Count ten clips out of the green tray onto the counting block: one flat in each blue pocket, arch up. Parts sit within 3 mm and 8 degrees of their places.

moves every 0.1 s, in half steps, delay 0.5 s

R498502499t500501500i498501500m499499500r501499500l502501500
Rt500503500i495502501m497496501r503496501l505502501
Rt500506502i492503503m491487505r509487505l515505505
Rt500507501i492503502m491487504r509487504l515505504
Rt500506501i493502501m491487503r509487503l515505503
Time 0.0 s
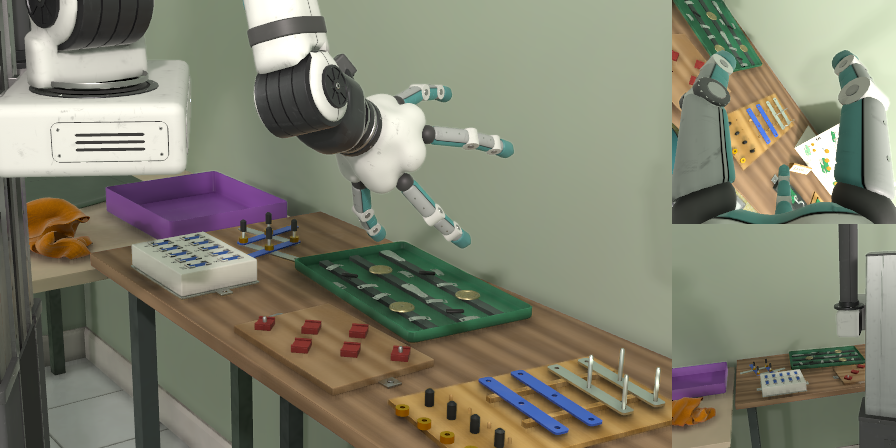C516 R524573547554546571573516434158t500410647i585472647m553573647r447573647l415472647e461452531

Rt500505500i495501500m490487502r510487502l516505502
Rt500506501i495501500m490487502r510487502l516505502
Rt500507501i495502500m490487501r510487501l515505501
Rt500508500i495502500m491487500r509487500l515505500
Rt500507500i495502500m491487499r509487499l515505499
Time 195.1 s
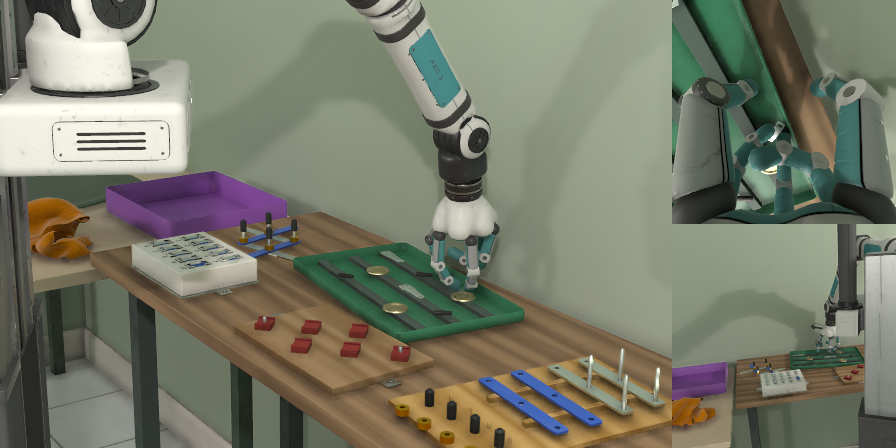C516 R552651679509598515568505427051t500441647i556482647m488483594r488517647l481494647e494516622

Rl501500500
hold
Rl501501500
Rl501501500
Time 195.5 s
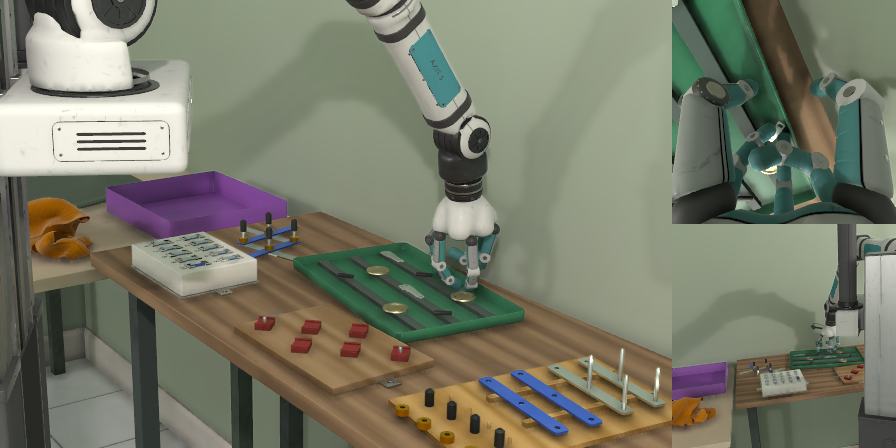C516 R552651679509598515568505427051t500441647i556482647m488483594r488516647l483494647e494516622

hold
Rl502500500
hold
hold
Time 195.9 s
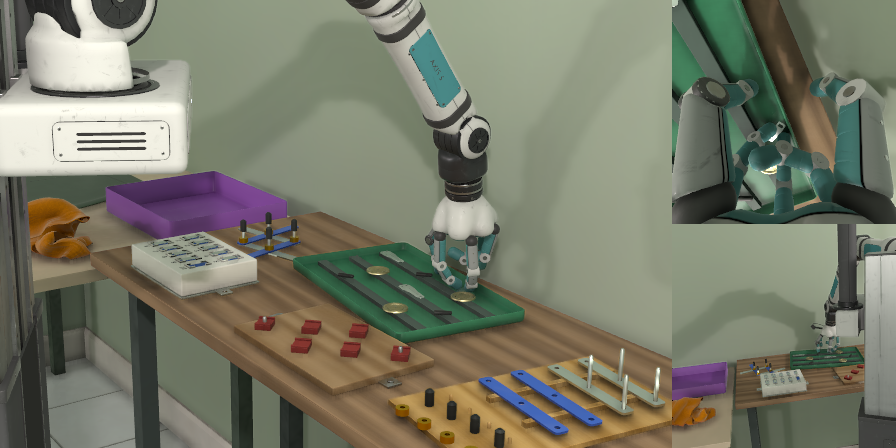C516 R552651679509598515568505427051t500441647i556482647m488483594r488516647l483494647e494516622

Rl502501500
hold
hold
R496502499
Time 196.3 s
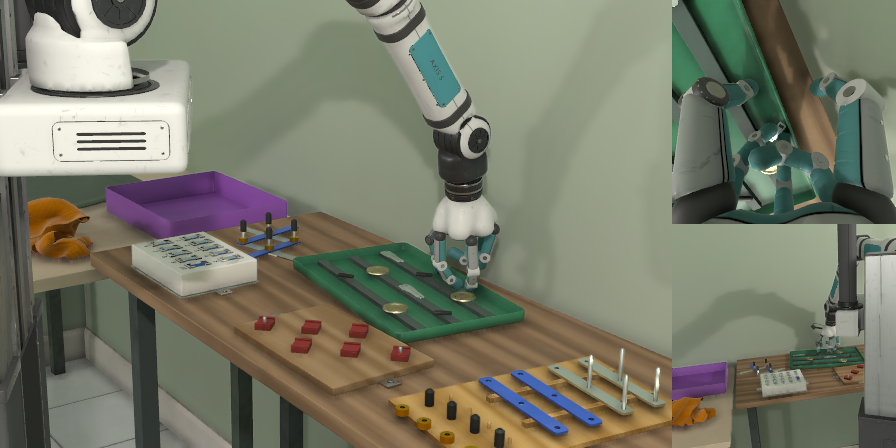C516 R552651679509598515568505427051t500441647i556482647m488483594r488516647l485495647e494516622

R495500496
R495498496
Rr499500500l499500500
R496498499
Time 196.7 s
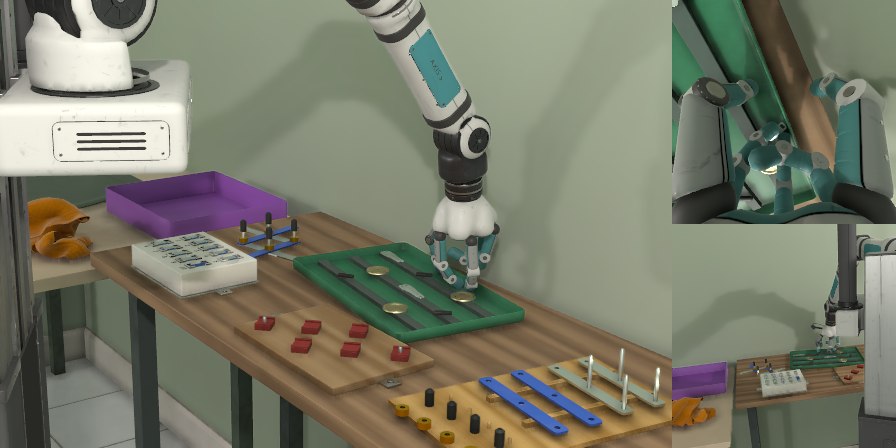C516 R552651679509598515568505427051t500441647i556482647m488483594r488517647l486495647e494516622

hold
hold
hold
Rr501499500l501501500
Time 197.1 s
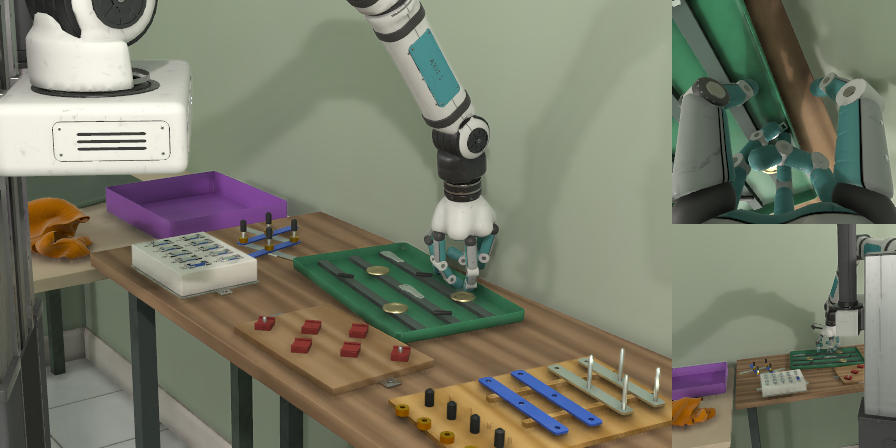C516 R552650679509598515568505427050t500441647i556482647m488483594r488517647l487496647e494515622

hold
hold
Rl501501500
Rl501501500
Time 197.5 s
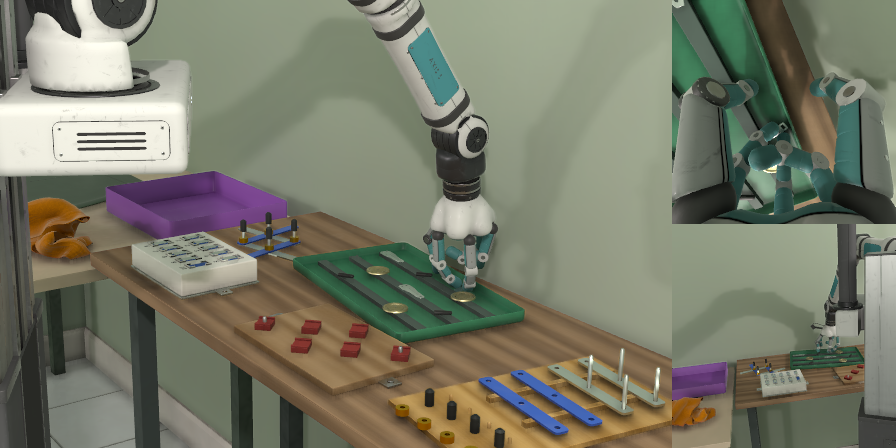C516 R551650679509598515568505427051t500441647i556482647m488483594r488517647l486495647e494514622

Rl502501500
Rl502501499
Rl502501499
hold
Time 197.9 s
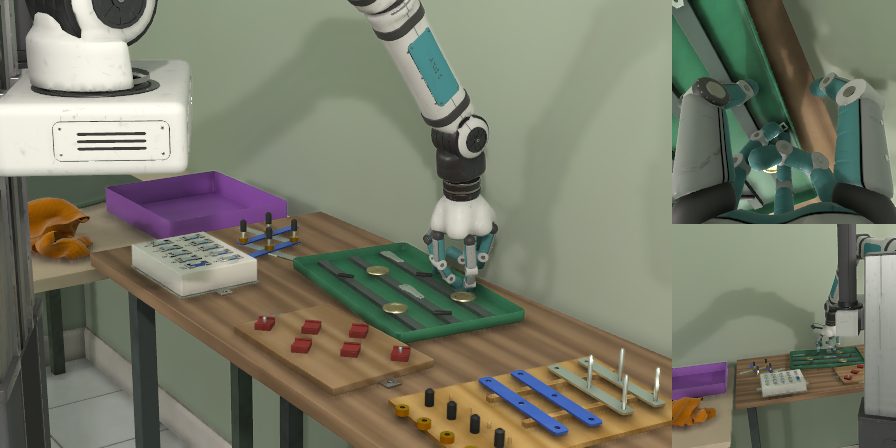C516 R552650679509598515568505427050t500441647i556482647m488483594r488517647l487496647e494514622

hold
Rt500495500i497501500l498500500
hold
Rt500495500i497501500
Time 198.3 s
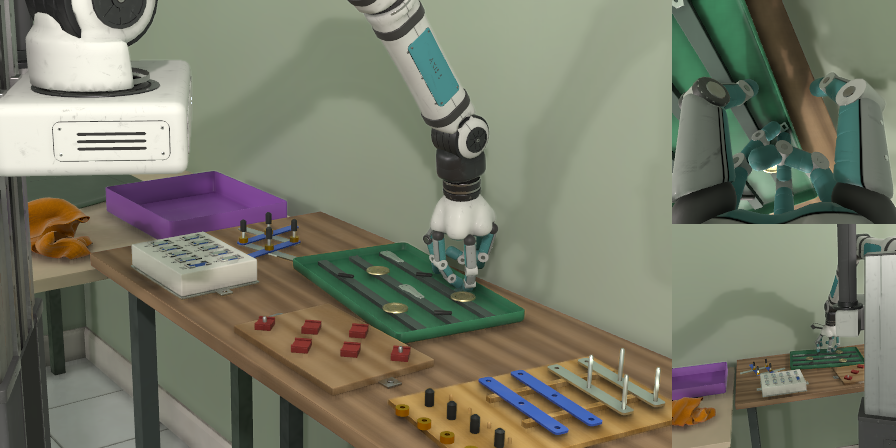C516 R552650679509598515568505427050t500441647i556482647m488483594r488517647l489496647e494515622

Rt500495500i497501500
Rt500495500i497501500l498500500
Rt500495500i497501500r500499500
Rt500495499i497501500
